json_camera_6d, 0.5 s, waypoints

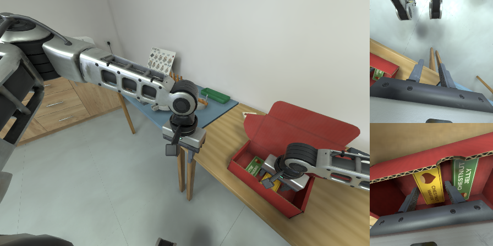R 340 223 479, 18 64 75, -66 -48 57, 66. L -3 105 399, 0 77 64, -88 -31 37, 38. Base. Camera 1260, 0 -76 -64
{"right": {"position": [0.340, 0.223, 0.479], "rotation": [-0.727, 0.599, -0.336, -0.663, -0.483, 0.572], "gripper": 0.066}, "left": {"position": [-0.003, 0.105, 0.399], "rotation": [-0.483, 0.560, -0.673, -0.875, -0.313, 0.368], "gripper": 0.038}, "base": [0.000, 0.000, 0.000]}

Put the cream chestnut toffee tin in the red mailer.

{"right": {"position": [0.336, 0.153, 0.416], "rotation": [-0.718, 0.603, -0.349, -0.676, -0.482, 0.558], "gripper": 0.066}, "left": {"position": [-0.003, 0.105, 0.399], "rotation": [-0.483, 0.560, -0.673, -0.875, -0.313, 0.368], "gripper": 0.038}, "base": [0.000, 0.000, 0.000]}
